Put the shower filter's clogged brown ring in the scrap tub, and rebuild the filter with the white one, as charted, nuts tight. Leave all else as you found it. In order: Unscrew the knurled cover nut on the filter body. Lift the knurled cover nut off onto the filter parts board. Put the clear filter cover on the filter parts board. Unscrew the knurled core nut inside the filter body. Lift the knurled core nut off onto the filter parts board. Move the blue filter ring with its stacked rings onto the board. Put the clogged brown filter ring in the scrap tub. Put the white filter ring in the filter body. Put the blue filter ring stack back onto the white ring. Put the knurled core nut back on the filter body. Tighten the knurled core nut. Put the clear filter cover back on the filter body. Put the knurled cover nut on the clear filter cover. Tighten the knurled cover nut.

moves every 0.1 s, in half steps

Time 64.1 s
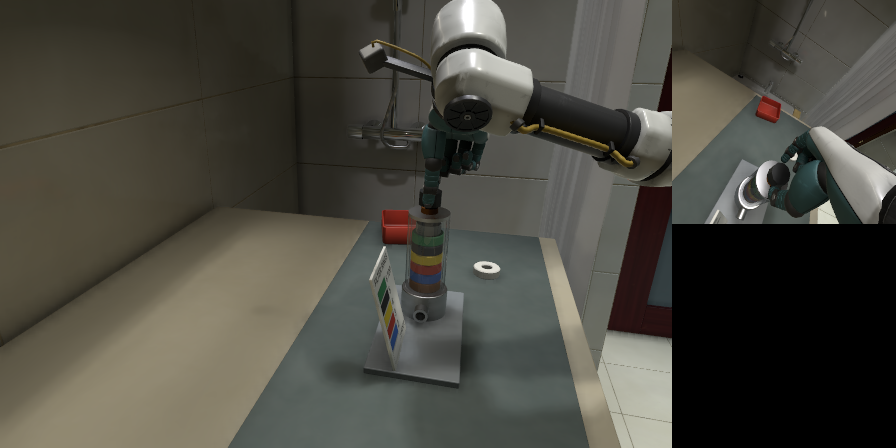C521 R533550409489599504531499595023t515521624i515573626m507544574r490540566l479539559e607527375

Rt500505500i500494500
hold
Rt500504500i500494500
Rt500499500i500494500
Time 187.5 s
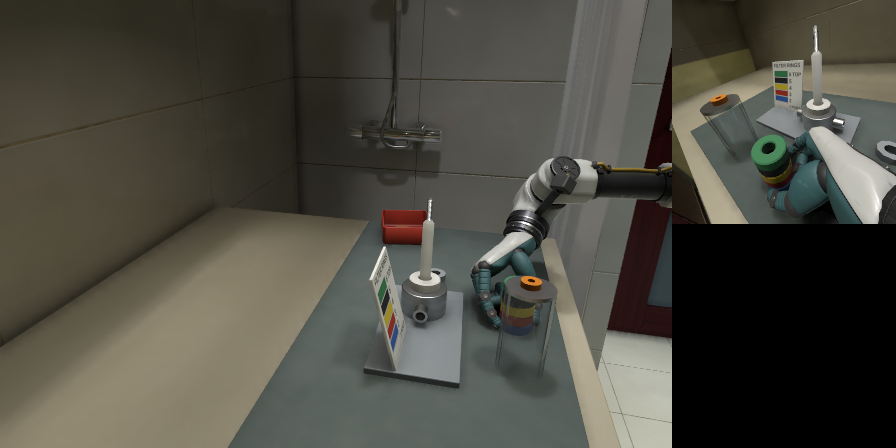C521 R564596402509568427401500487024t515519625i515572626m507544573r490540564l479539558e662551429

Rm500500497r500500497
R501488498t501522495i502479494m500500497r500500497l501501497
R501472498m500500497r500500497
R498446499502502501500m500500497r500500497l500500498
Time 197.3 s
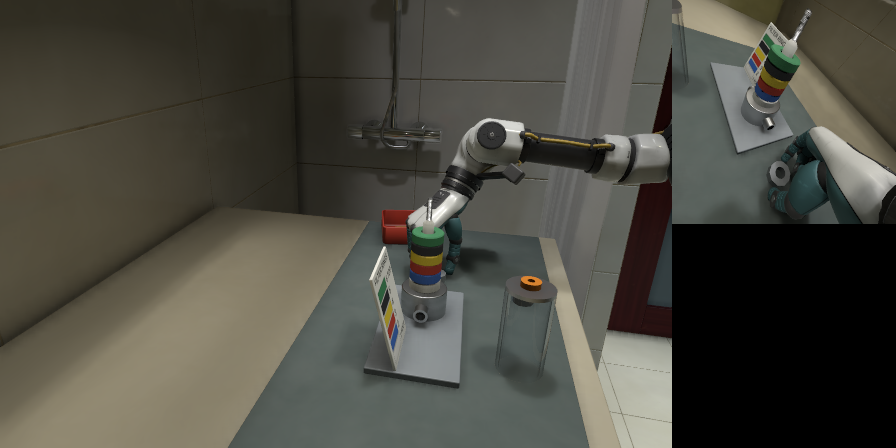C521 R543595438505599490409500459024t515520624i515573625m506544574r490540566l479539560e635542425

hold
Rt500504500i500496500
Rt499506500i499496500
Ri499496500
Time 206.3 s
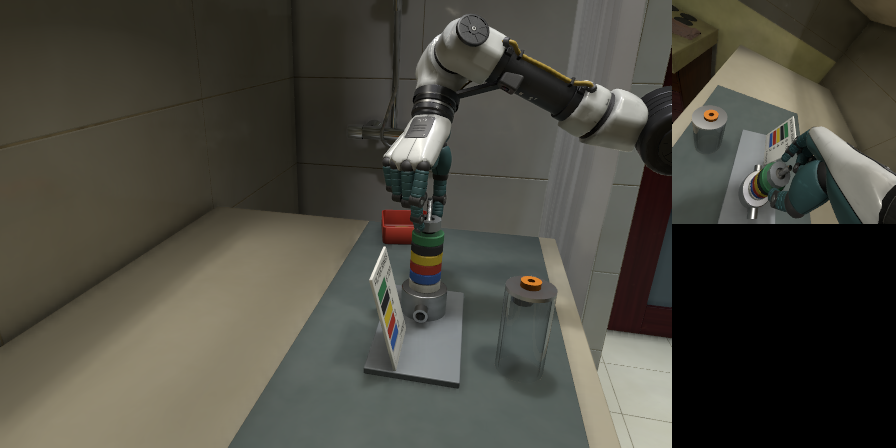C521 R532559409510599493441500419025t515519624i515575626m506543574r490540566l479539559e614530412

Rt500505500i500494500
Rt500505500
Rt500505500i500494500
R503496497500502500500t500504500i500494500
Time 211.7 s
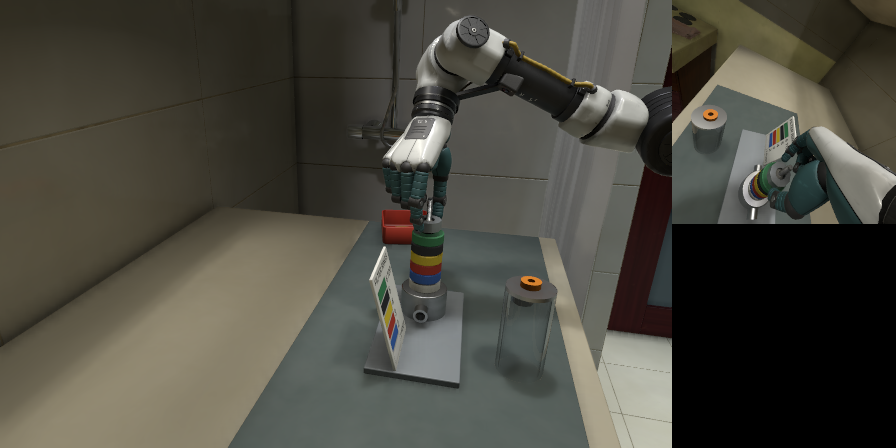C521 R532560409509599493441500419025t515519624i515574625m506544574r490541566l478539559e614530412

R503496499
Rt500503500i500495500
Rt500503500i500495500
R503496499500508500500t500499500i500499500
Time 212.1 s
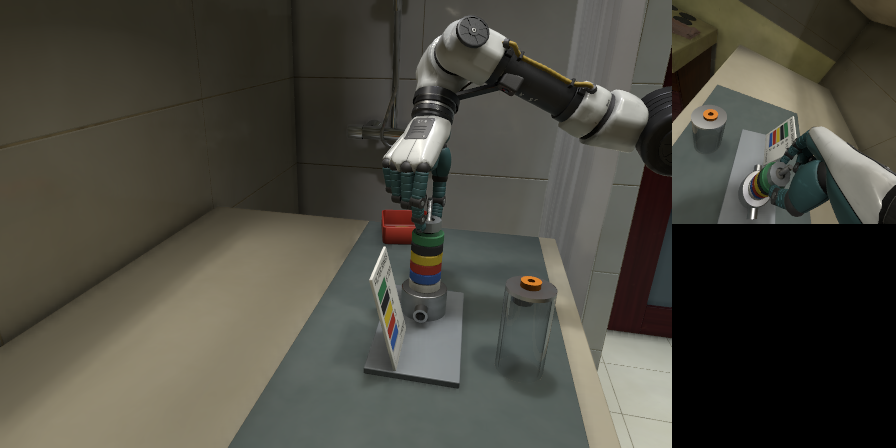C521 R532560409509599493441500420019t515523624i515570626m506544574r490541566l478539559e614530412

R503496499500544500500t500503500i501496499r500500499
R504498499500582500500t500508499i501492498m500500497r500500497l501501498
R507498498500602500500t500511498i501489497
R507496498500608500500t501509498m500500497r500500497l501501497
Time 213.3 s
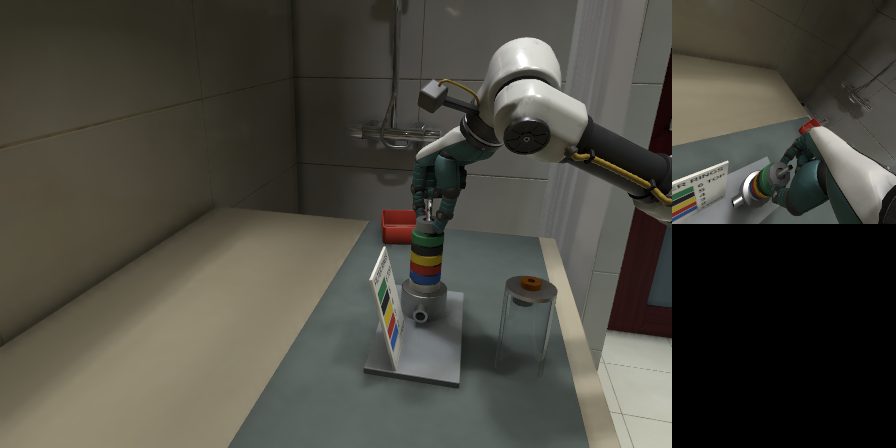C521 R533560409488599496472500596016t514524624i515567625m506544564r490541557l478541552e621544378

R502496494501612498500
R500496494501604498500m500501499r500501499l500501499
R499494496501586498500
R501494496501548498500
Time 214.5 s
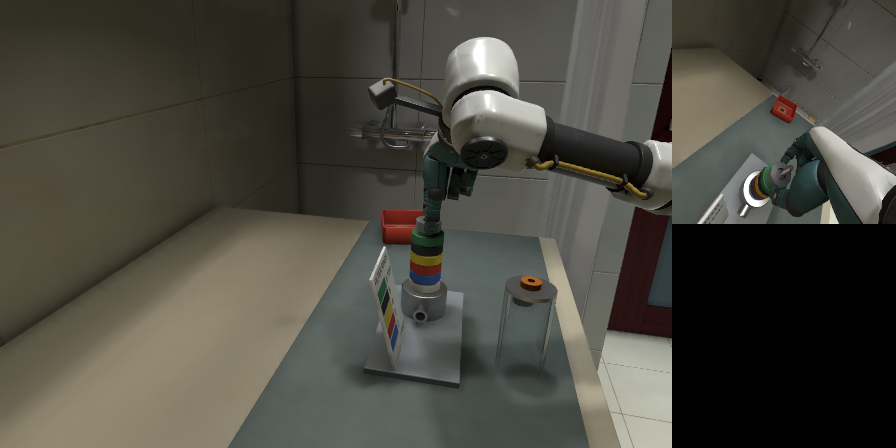C521 R533560409488599500505500600021t514522624i515571625m506545563r490542556l478542551e612535375

R504498501500394500500
R504498501500390500500m500500501
R502496501500386500500t501499500i501502500m500499505r500498503l500500503
R500496500500386500500i500502500m500498507r500499506l501498505
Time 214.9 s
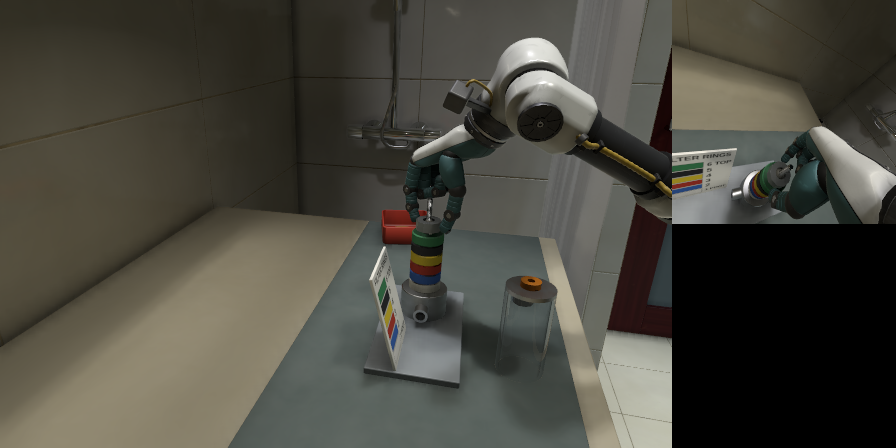C521 R533560409492599491430501572025t514519624i515574625m506544566r490540558l478542553e624547382

R500496500499390502500m500498508r500499505l500499503
R499496497499392502500m500500506l501498505
R501496498500390500500r500500502
R501496498500390500500m500501502r500500502
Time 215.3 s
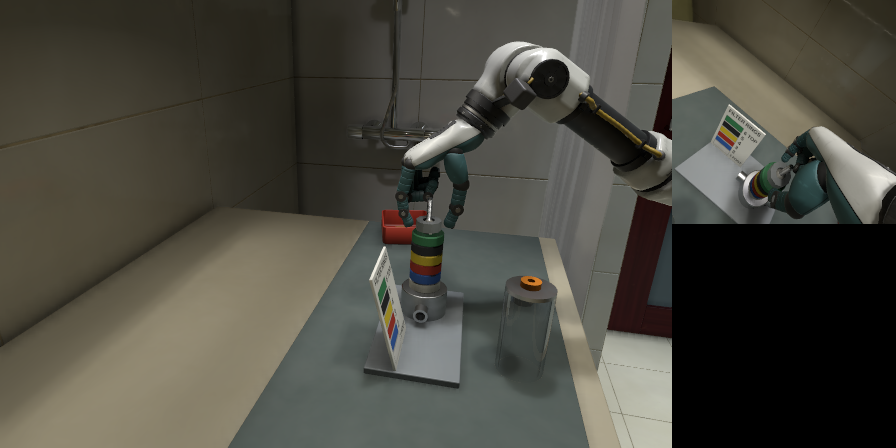C521 R533560409500599489400500500025t514519624i515575625m506544573r490540562l479539558e628548400

R499496497498388499500r500500502l500500502
R499496497498388499500m500500501r500500502
R501494498498392499500r500500502l500500501
R501494496498408499500
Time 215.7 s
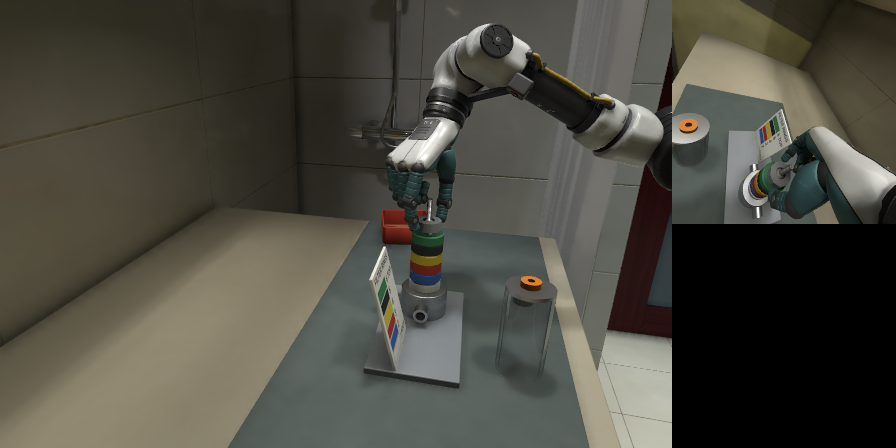C521 R532560409508599492429500429026t514519624i515575625m506544574r491540565l479539559e619536412

R503494497498446499500r500500501
hold
R504496499500498500500
hold
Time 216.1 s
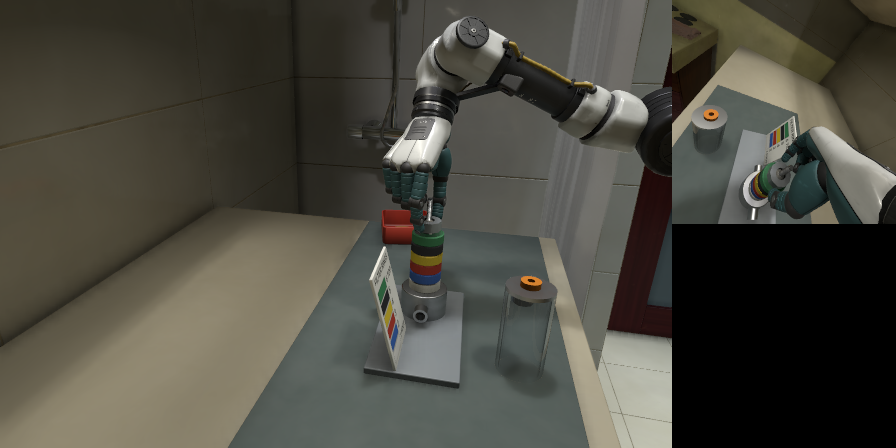C521 R533560409510599493441500419026t514519624i515575625m506544574r491540566l479539560e614530412

R503496499
Rt500505500i500495500
hold
Ri500495500
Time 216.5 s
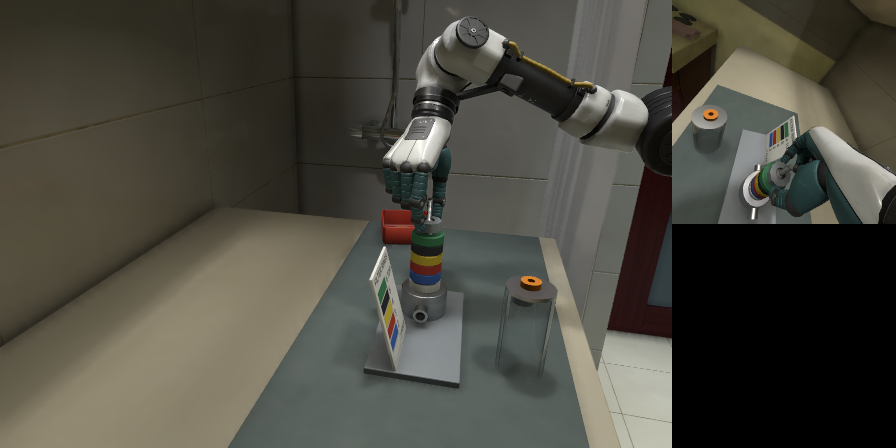C521 R532560409510599493441500419020t515522624i515571625m506544574r491540566l479539560e614530412

Rt500504500i500495500
R503496499t500499500i500495500
Rt501501500i501498500
R503496499500514500500t501506499i501494499m500500499r500500499l500500499
R504498499502552501500t501509498i501491497m500500497r500500497l500500497
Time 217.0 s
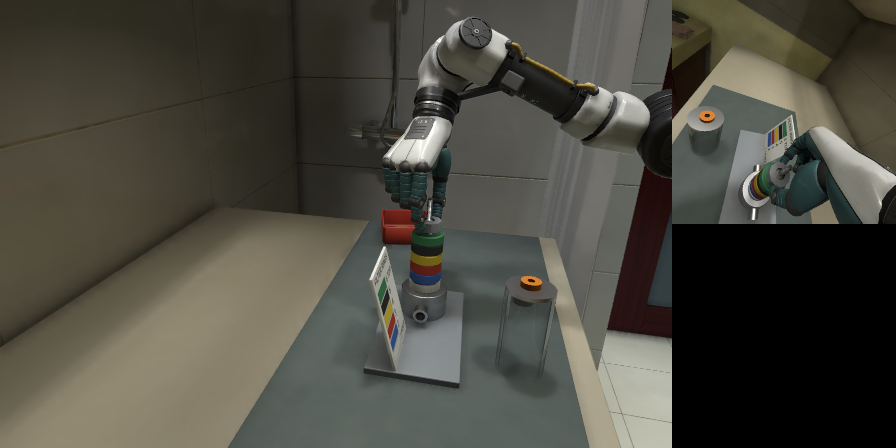C521 R532560409509599492434500425018t515523624i515569626m507544573r491540565l479539559e614531412

R506498500502586501500t500506499i500494499l501500497
R506496500500604500500t501507499i501492499m500500497r500500497
R505496497500612500500t501508499i501491498m500500497r500500497l501501498
R503498497500612500500i501488497m500500497l500500498
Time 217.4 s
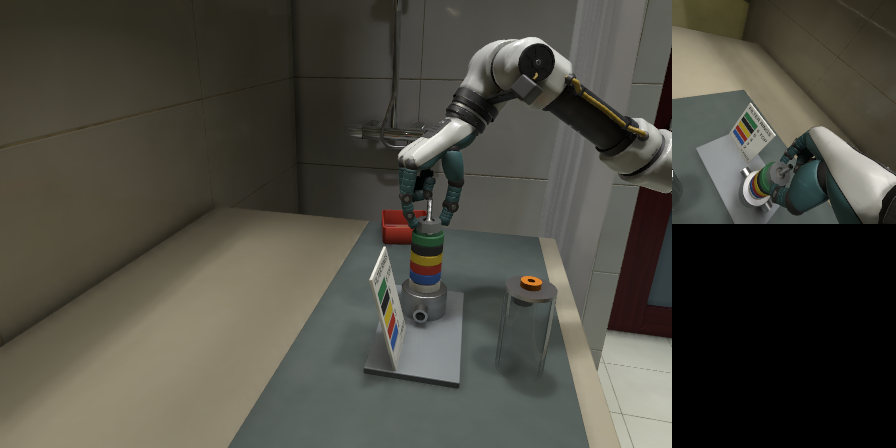C521 R533560409501599488400500491017t515525624i515569626m507544569r491540561l479540556e626544407

R503498497500608500500t501510498i501487497m500500497r500500497l500500498
R503498497502608501500t501511498m500500497r499500497l500500498
R504496495502610501500m500500497l500501498
R504496495501612498500m500500497r500501498l500501498
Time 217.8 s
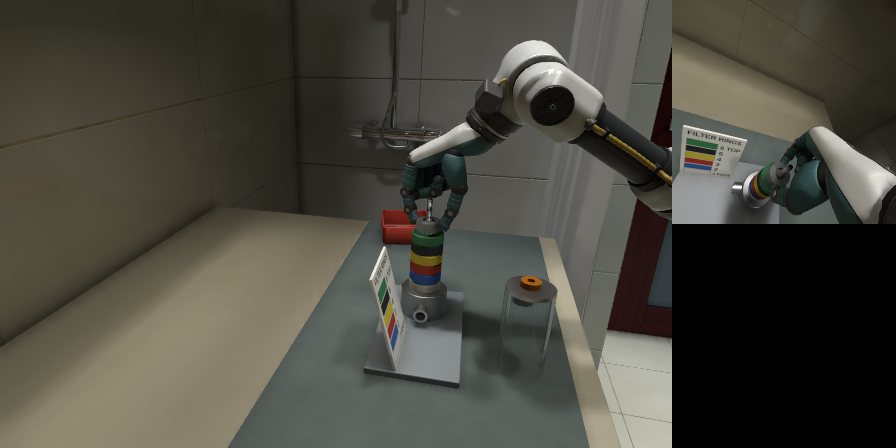C521 R533560409492599490424500565017t515524624i515568626m507544566r490540558l479540553e627549388

R504498495501614498500
R502498494503614499500m500501498r500501499l500501498
R502498494503614499500
R502496494501608498500
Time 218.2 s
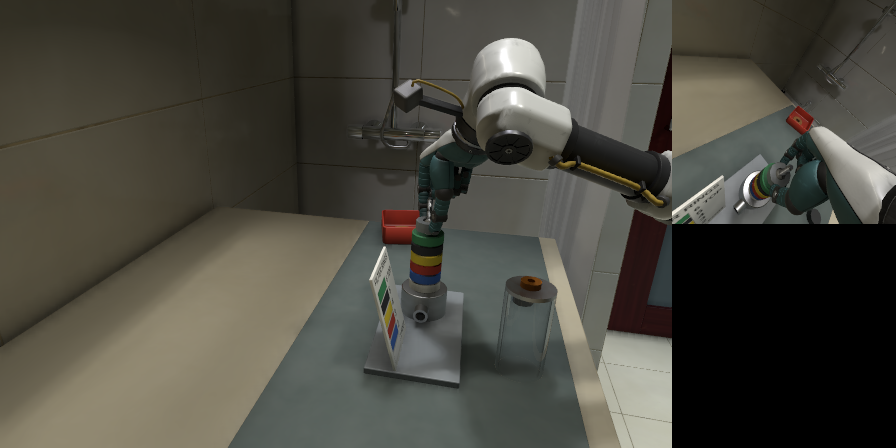C521 R533560409487599500496500600017t515524625i515568626m507545563r490541557l478541551e617541376

R500496494501600498500t501512497m500501499r500501499
R501496496501578498500
R501496496501542498500
Rr499502499
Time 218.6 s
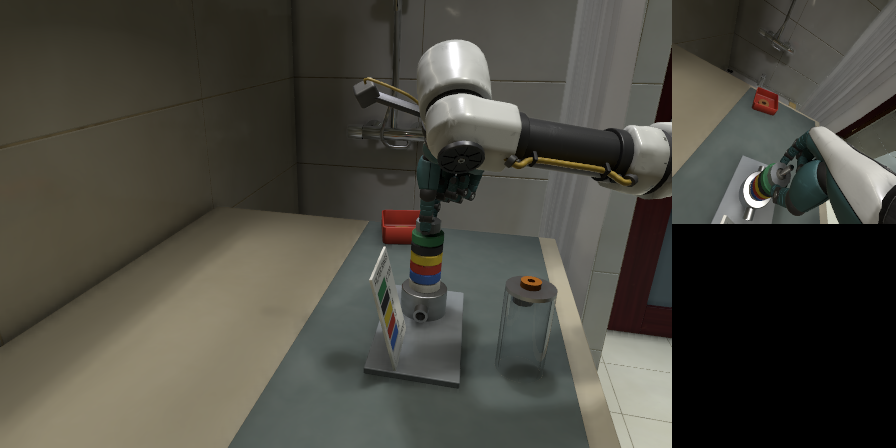C521 R533560409489599506541499591018t513524624i515568626m507546563r490542556l478541551e607528375

R503496497498500499500
hold
hold
Rt501506499i501493499
R503496499500494500500t500501500i500499500
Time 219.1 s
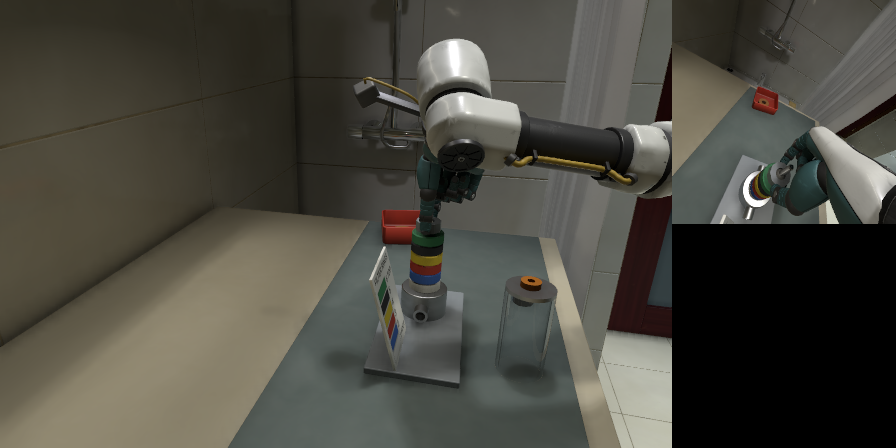C521 R533560409489599505540500592018t514524624i515569626m507546563r490543556l478542551e606527375

R503496499500462500500t500498500i500502500
R503498499500426500500t500496500i500504500
R504498499500404500500t500494500i500507500m500499502r500499502l500499501
R504496501500392500500t500496500i500505500m500498506r500498503l500499504
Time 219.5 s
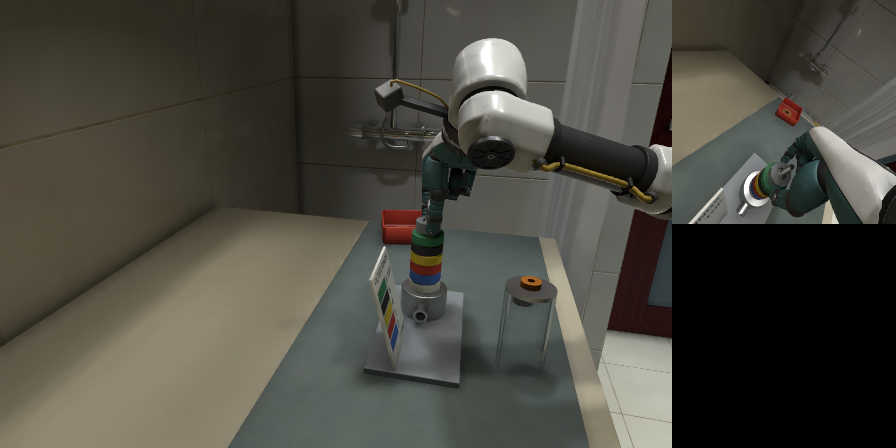C521 R533560409488599499496500600023t514521624i515573626m507545563r490543556l478541551e615538375

R501496503500386500500t501498500m500498507r500498507l500499503
R499496502500386500500m500499507r500499504l501499505
R500496500502388501500i501499500m500500506
R501496498501388503500r500500502l500500503
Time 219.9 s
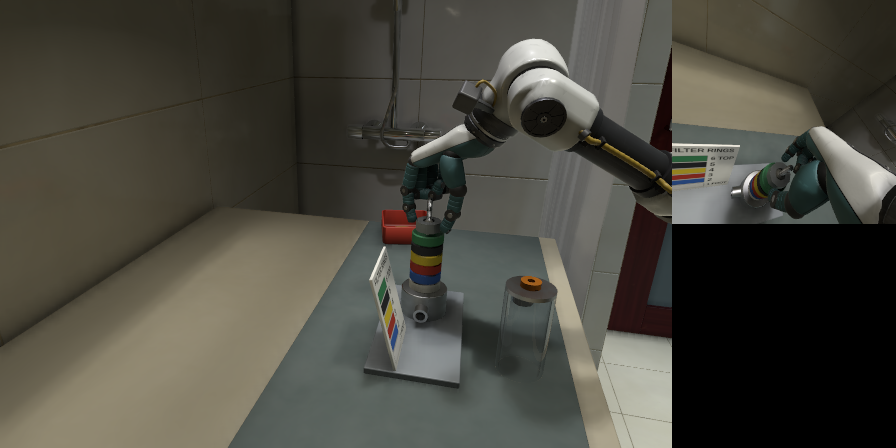C521 R533560409493599491424500565026t515519624i515575626m507543571r490541562l478540556e626548386

R501496498500390500500l500500502
R501496498498390499500r500500502
R499496497498390499500m500500501r500500502l501500501
R499496497498388499500r500500502l501500501
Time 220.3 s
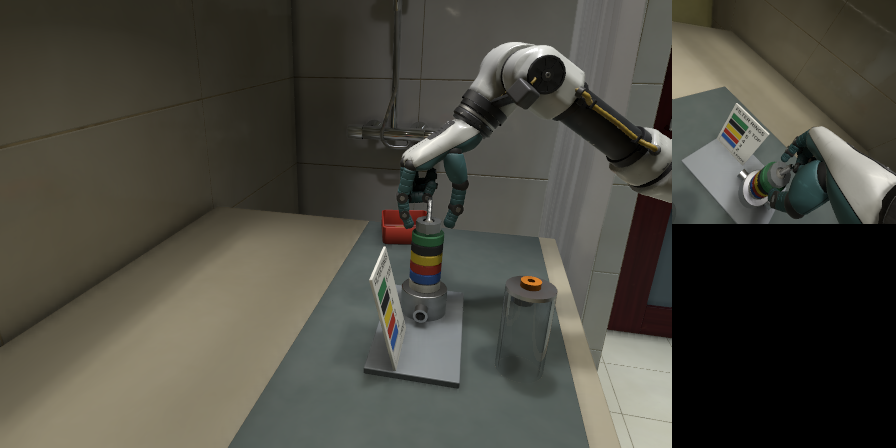C521 R533560409501599489400500490025t515519624i515575626m507543574r490541564l478540558e627546405

R501496498498388499500
R501494498498392499500l500499501
R501494498498408499500r500499501
R501492496498446499500
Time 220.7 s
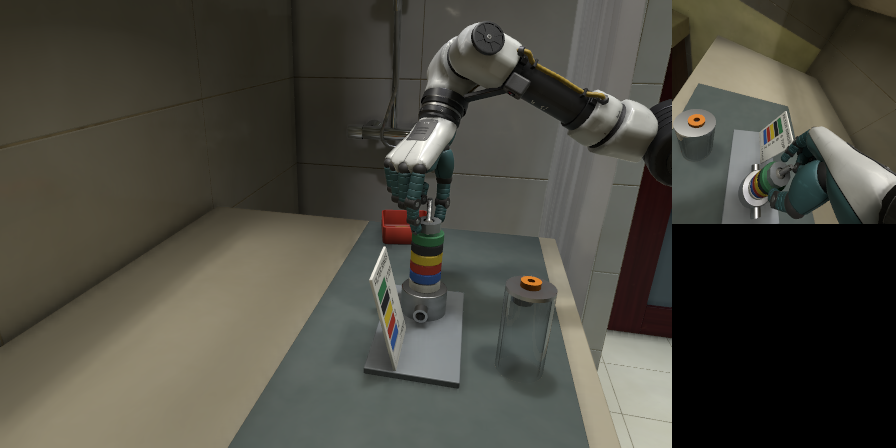C521 R532560409509599493434500425025t515519624i515575626m507543574r490541565l478539559e615532412

hold
hold
R506496500500500500500
hold
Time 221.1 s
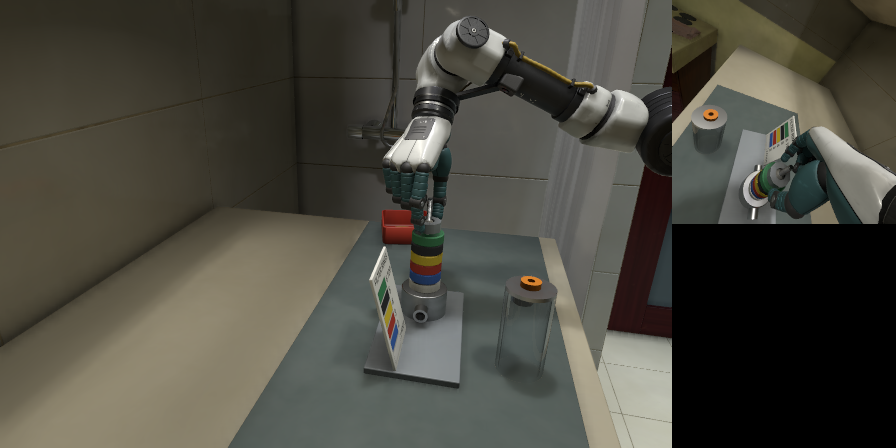C521 R533560409510599493441500419025t515519624i515575626m507543574r490540566l478539560e614530412

Rt500505500i499494499
hold
Rt500505500i500494500
R501496498t500504500i501500500
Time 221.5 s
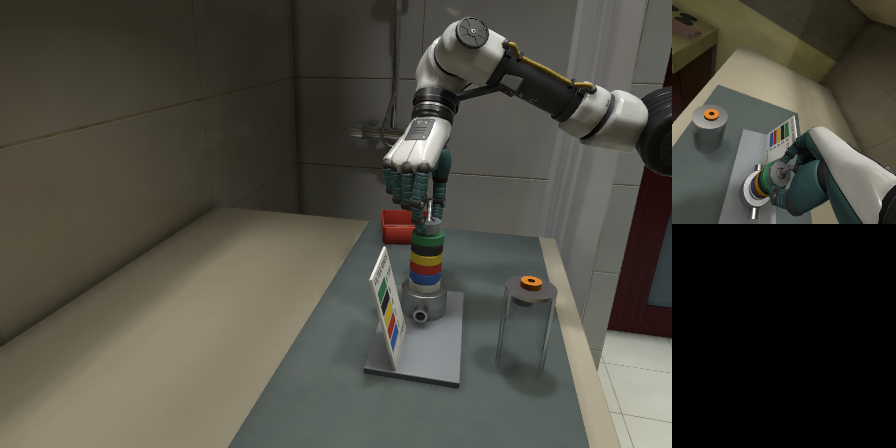C521 R533560409510599493441500419019t515523624i515571625m507543574r490540566l478539560e614530412

Rt501500500i500499500
R503496499500502500500t500504499i500495499m500500499r500500499l501500499
R503496497500514500500t501508498i501490498m500500497r500500497l501501497
R503498499502550501500t500511497i501488497
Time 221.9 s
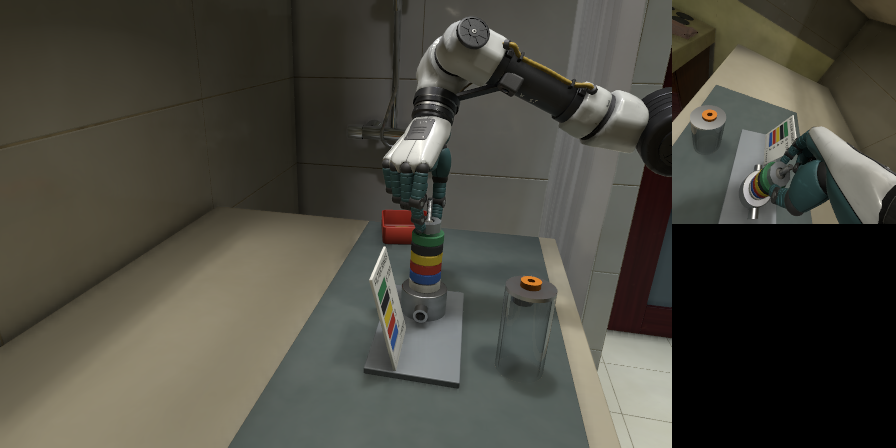C521 R532560409510599492438500422018t515524624i515569625m507543573r490540565l479539559e614531412

R504498499502586501500m500500497r500500497
R506496500500606500500t501512498i501490498m500500497r500500497l501500498
R507496498499612502500t501511498m500500497l501500498
R505496497500612500500m500500497r500500497l500500498
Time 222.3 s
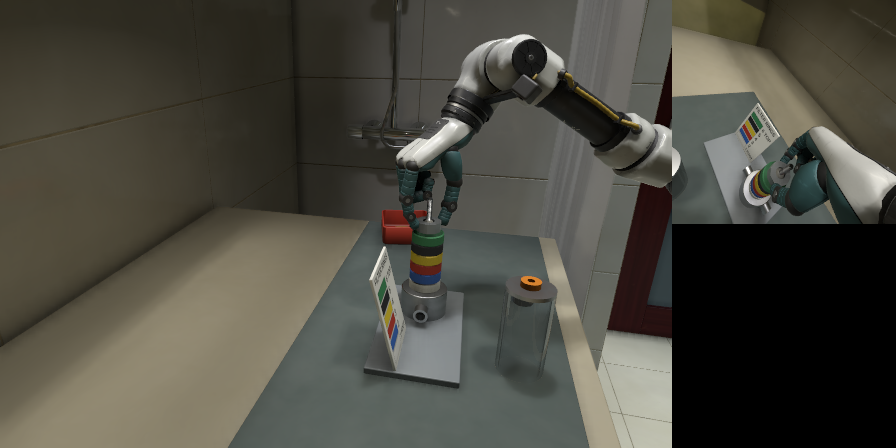C521 R533560409502599488402500481016t514525624i515569625m507544569r490540561l479540555e626545408

R503498497500610500500t502510498i502488497m500500497r500501497l500500498
R503498497502608501500
R503496497503610499500i501489497m500500497r500501497l500501498
R504496495501612498500
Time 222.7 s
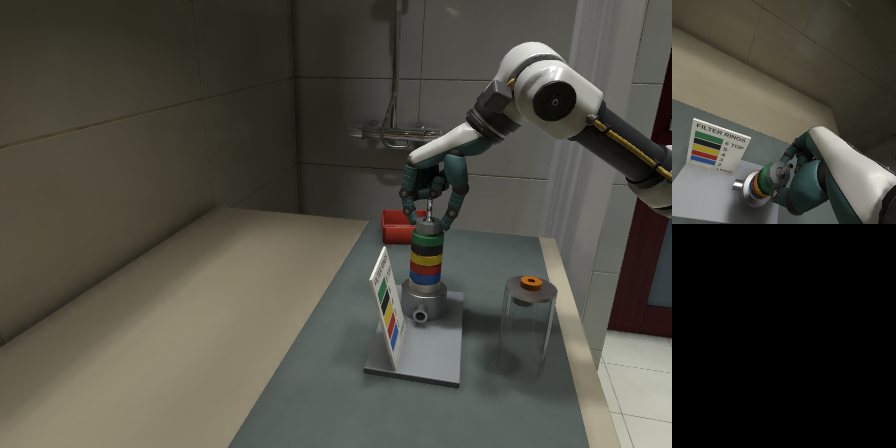C521 R533560409493599490417500556016t515525624i516568625m507544566r490541558l479540553e627549388

R504496495501614498500
R504498495503612499500m500501498r500501499l500501498
R502496494503614499500
R501496496501610498500
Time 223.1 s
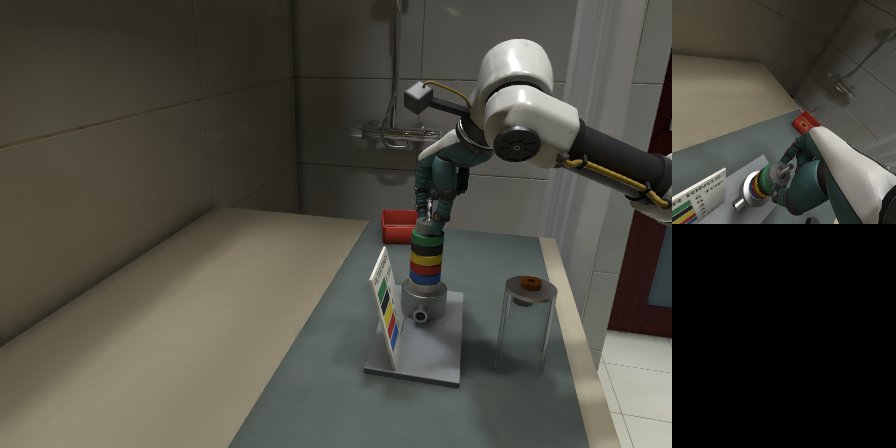C521 R533560409488599498486500599017t515525624i515568625m507544564r490542557l478541551e617541376

R501496496500604500500r500501499
R503496497502578501500
R503494497502538501500
R503494499500512500500
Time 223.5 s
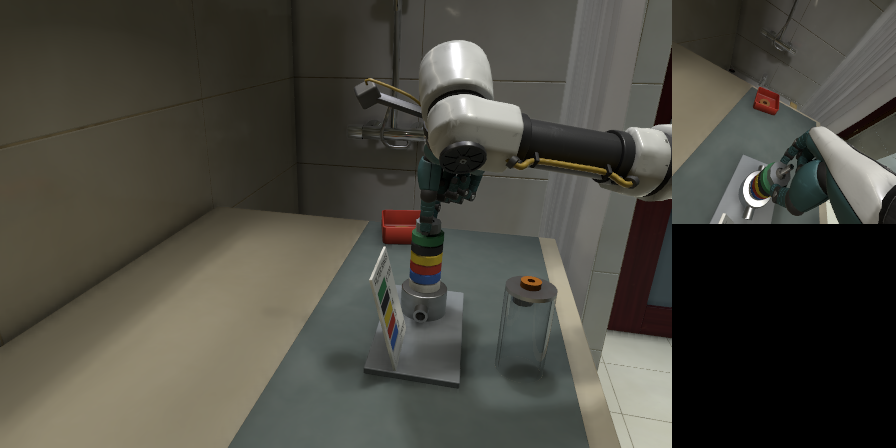C521 R533560409489599505540499592017t514525624i515568625m507545563r490542556l478541551e607528375

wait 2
R503496499
Rt502506499i501495499
Rt499500500i500499500
R503496499500478500500t500498500i500502500
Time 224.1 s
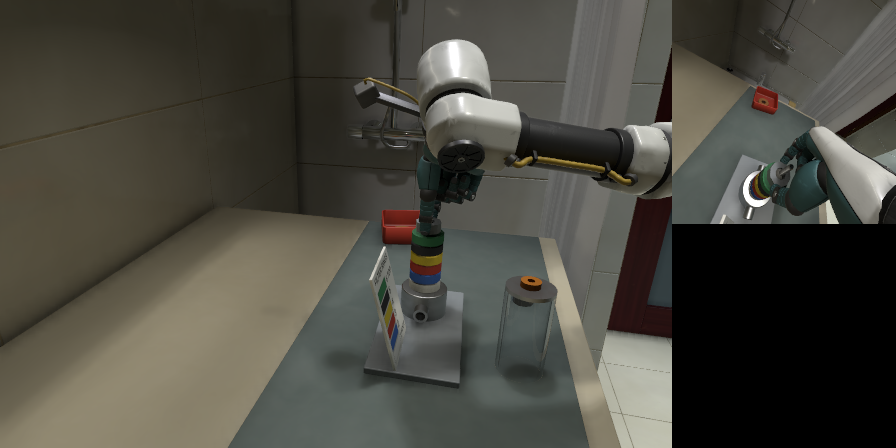C521 R533560409489599505541500591018t514524624i515569625m507545563r490543556l478542551e607528375

R503496499500442500500t500496500i500504500
R503498499500414500500t500496500i500504500
R504498499500398500500t500497500
R504496501500390500500t500498500m500499503r500499502l500499502
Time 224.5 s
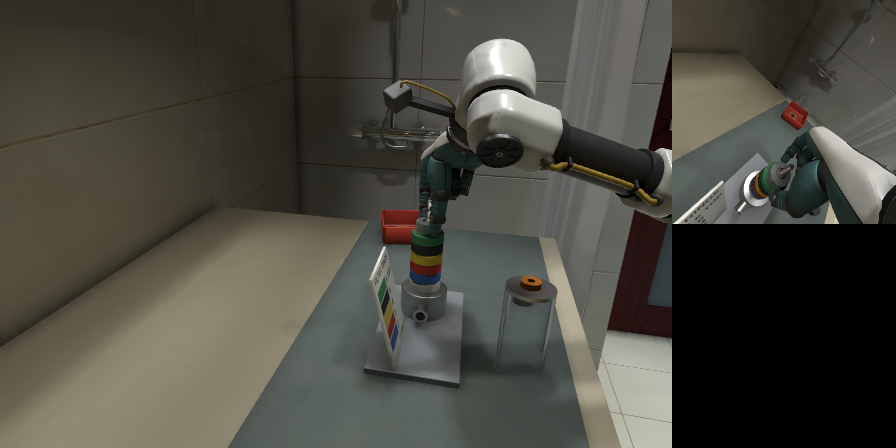C521 R533560409488599498486501599024t514520624i515573625m507545563r490543556l478542551e617540376

R502496501500386500500i500501500m500500506r500499504l500499503
R500496500502388501500i500501500r500497505l501498506
R500496500502390501500i500501500m499500506r500499506l500500504
R500496500500390500500t501500500i500501500m499499505l500500502
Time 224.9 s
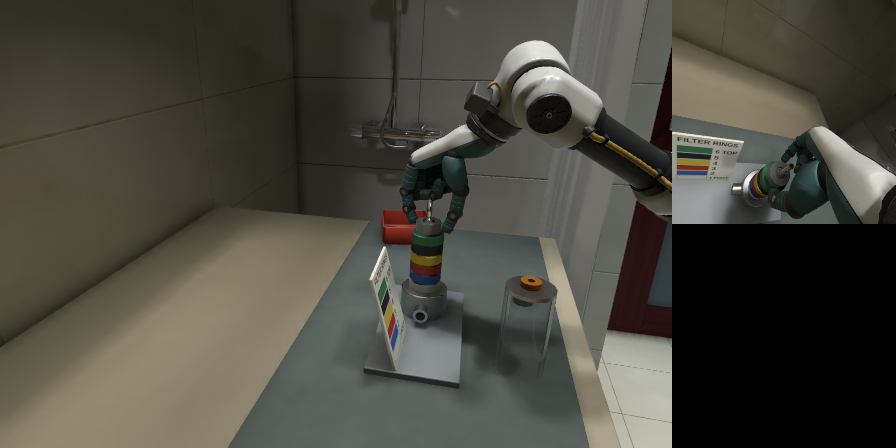C521 R533560409493599491418500557025t514519624i515574625m507544569r490540561l478540556e627549388

R499496497498390499500m500499505r500501503l500500502
R499496497498390499500m500500502r500500502
R499496497498390499500m500500501r500500502
R501496498498386499500m500500501l500500502
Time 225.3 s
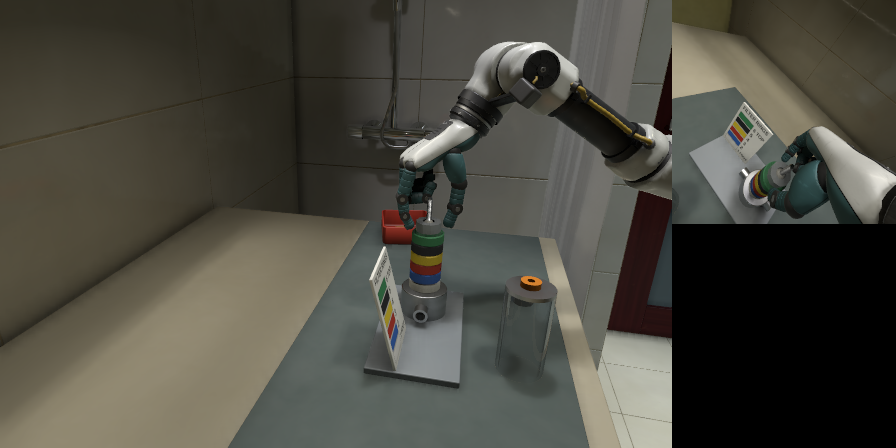C521 R533560409503599489402501480025t515519624i515575625m506543573r490540565l478540558e626545407

R501494498498390499500r500500501
R501494498497396501500
R501494496497424501500l501499501
R503494497498466499500
